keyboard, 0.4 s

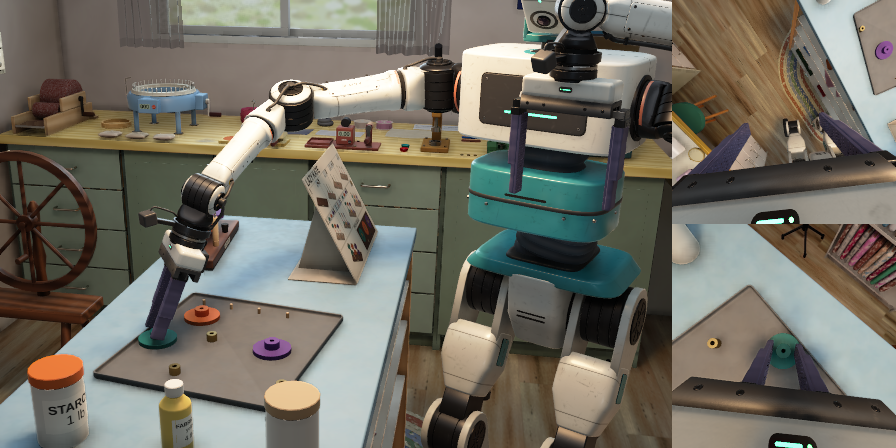R -319 632 1279, -35 93 -15, -39 0 92, 39. L 330 318 1093, 0 100 0, -81 0 59, 128. Base. Camera 1419, 0 32 95, 100 -1 0

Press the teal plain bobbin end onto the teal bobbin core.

R> f3 x39
